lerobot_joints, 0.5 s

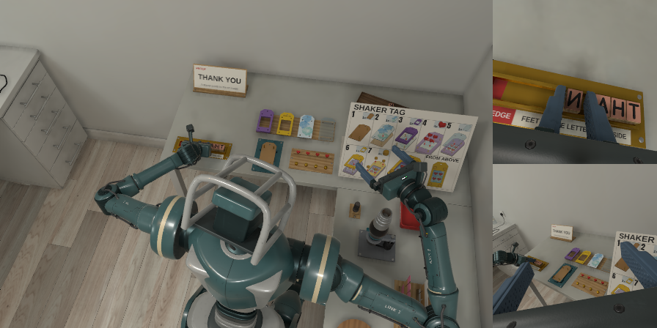R joints -47 75 89 128 -53 52 -14, 363 -294 419, 71 68 -20, 69 -72 0, 110. L joints 24 65 -38 117 -151 61 55, 512 342 34, 70 7 -71, 11 -99 0, 24. Torso joints 297. Base. Camera -338 -195 1434, 49 21 -85, 31 -95 -6
{"right_j1.pos": -46.8, "right_j2.pos": 74.9, "right_j3.pos": 88.9, "right_j4.pos": 127.9, "right_j5.pos": -53.1, "right_j6.pos": 51.6, "right_j7.pos": -14.2, "right_grip.pos": 100, "left_j1.pos": 23.9, "left_j2.pos": 64.7, "left_j3.pos": -37.9, "left_j4.pos": 116.5, "left_j5.pos": -151.2, "left_j6.pos": 60.5, "left_j7.pos": 55.5, "left_grip.pos": 22, "t1.pos": 297.1, "forward.pos": 0.0, "left.pos": 0.0, "turn_left.pos": 0.0}

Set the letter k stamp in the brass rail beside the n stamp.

{"right_j1.pos": -46.9, "right_j2.pos": 75.0, "right_j3.pos": 88.9, "right_j4.pos": 127.9, "right_j5.pos": -53.2, "right_j6.pos": 51.6, "right_j7.pos": -14.2, "right_grip.pos": 100, "left_j1.pos": 28.6, "left_j2.pos": 64.9, "left_j3.pos": -36.8, "left_j4.pos": 116.6, "left_j5.pos": -145.2, "left_j6.pos": 63.1, "left_j7.pos": 50.7, "left_grip.pos": 26, "t1.pos": 297.1, "forward.pos": 0.2, "left.pos": 0.0, "turn_left.pos": 0.0}
